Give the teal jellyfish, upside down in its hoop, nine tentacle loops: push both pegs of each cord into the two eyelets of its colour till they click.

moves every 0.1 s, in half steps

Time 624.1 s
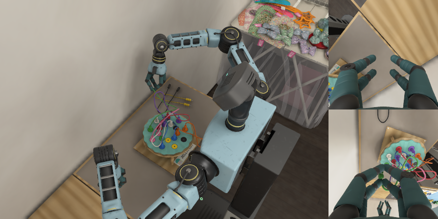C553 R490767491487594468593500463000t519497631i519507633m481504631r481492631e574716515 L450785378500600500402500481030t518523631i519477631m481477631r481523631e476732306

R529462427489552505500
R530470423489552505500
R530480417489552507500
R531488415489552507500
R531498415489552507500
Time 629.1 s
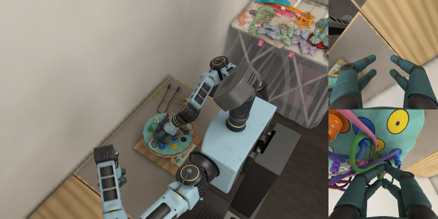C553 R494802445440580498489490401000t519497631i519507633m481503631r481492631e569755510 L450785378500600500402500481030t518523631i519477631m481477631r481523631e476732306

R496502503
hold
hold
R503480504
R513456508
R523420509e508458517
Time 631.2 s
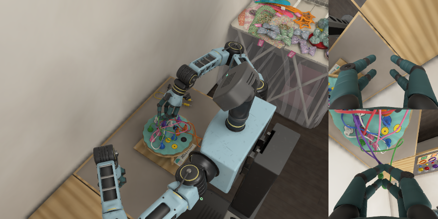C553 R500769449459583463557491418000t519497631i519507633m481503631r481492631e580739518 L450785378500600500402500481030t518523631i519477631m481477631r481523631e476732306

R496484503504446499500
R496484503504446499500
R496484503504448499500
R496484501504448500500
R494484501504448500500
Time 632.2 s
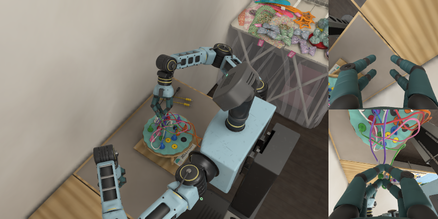C553 R498764450493586449597493475000t519497631i519507633m481503631r481492631e566738513 L450785378500600500402500481030t518523631i519477631m481477631r481523631e476732306

R493484495504448500500
R493484495504448500500
R493484495504448502500
R493486495504448502500
R493486493502448502500
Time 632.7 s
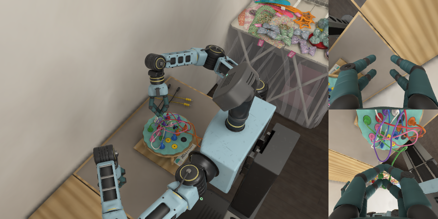C553 R496761449510587452599494509000t519497631i519507633m481503631r481492631e556736508 L450785378500600500402500481030t518523631i519477631m481477631r481523631e476732306

R495486491502450502500
R497488494502462502500
hold
hold
hold
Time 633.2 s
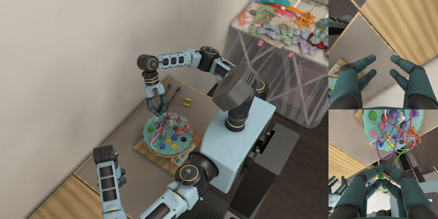C553 R495759448520588456595494532000t519497631i519507633m481503631r481492631e550734504 L450785378500600500402500481030t518523631i519477631m481477631r481523631e476732306

hold
hold
hold
hold
hold
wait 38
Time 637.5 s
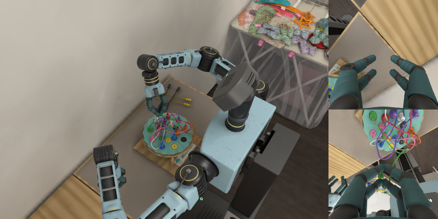C553 R495759448520588456594495532000t519497631i519507633m481503631r481492631e549734504 L450785378500600500402500481030t518523631i519477631m481477631r481523631e476732306

hold
hold
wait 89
R495502493502486500500e484492486
R486506486502472502500e467478474
R480508479504460502500e457466460
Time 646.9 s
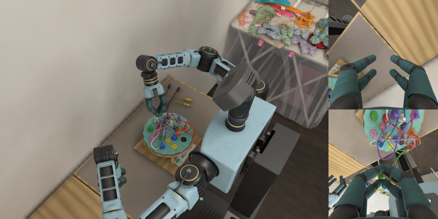C553 R494759447522588458593495538000t519497631i519507633m481503631r481492631e548733502 L450785378500600500402500481030t518523631i519477631m481477631r481523631e476732306

R479510477504454502500e457460456
R478510479505450505500e458456452
R480512481503450506500e461460453
R482512482503448506500e460464449
R482514482503450506500e466466449
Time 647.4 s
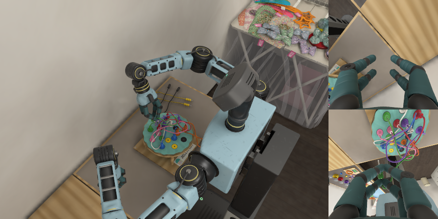C553 R489762443532589469576495565000t519497631i519507633m481503631r481492631e540726494 L450785378500600500402500481030t518523631i519477631m481477631r481523631e476732306

R484516482503448506500e466468447
R486518482503450506500e468470448
R488518484501448506500e474472450
R490520487501450506500e476480453
R492520487501448506500e479484455
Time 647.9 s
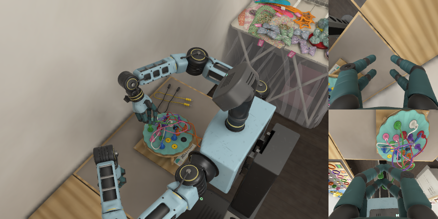C553 R486765440538591483549496587000t519497631i519507633m481503631r481492631e534720484 L450785378500600500402500481030t518523631i519477631m481477631r481523631e476732306

R494520487501450506500e481486457
R494520487501448506500e483492460
R495522489501450506500e486496466
R497522490499448506500
R499522492499448508500
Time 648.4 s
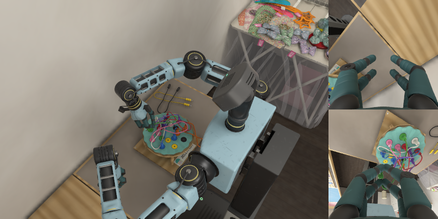C553 R484770438538592496517497598000t519497631i519507633m481503631r481492631e531718477 L450785378500600500402500481030t518523631i519477631m481477631r481523631e476732306

R501522492499448506500
R501522492499450506500
R503522492497450506500
R505522493497450506500
R507524493497448506500
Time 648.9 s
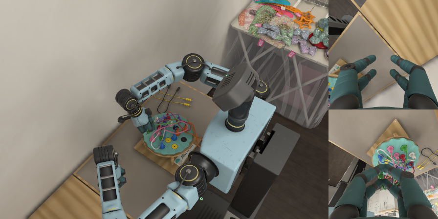C553 R484774437534594507483498599000t519497631i519507633m481504631r481492631e530720474 L450785378500600500402500481030t518523631i519477631m481477631r481523631e476732306

R507524495497448506500
R507522495497448506500
R508522497495448505500
R508522497495448505500
R510522497496448503500
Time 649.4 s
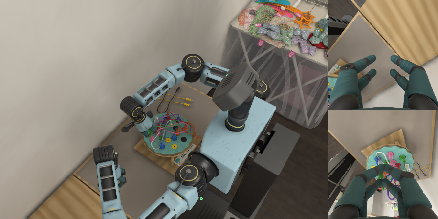C553 R484779436526595516450499587000t519497631i519507633m481504631r481492631e530720475 L450785378500600500402500481030t518523631i519477631m481477631r481523631e476732306

R510524497496450503500
R512528501498452502500
R516542514505464493500
R523558527516480484500
R529570540525492475500
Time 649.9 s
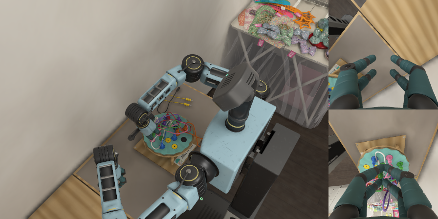C553 R486786437523594524428500569000t519497631i519507633m481504631r481492631e530723476 L450785378500600500402500481030t518523631i519477631m481477631r481523631e476732306

R534576549532498470500
R540572555534498468500
R542564555534500470500
R540548549527500475500
R533534540520500482500
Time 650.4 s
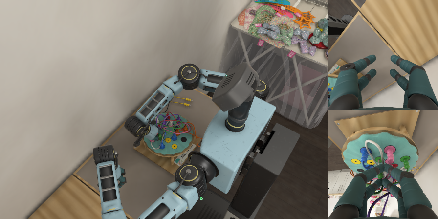C553 R493799447540581543427500569000t519497631i519507633m481504631r481492631e527730471 L450785378500600500402500481030t518523631i519477631m481477631r481523631e476732306

R525520529514500488500
hold
hold
hold
hold
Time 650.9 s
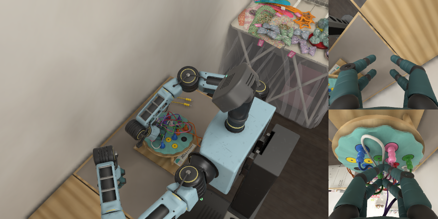C553 R495801450544576547427500568000t519497631i519506633m481504631r481492631e527732470 L449785378500600500402500481030t518523631i519477631m481477631r481523631e475732306

hold
hold
R507504509
hold
hold
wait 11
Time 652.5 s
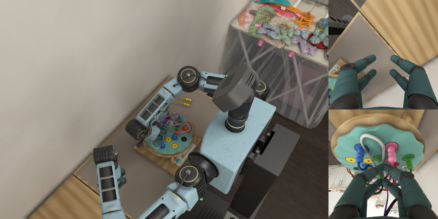C553 R496801450544576547427500568000t519497631i519506633m481504631r481492631e527732470 L450785378500600500402500481030t518523631i519477631m481477631r481523631e475732306

hold
hold
hold
hold
hold
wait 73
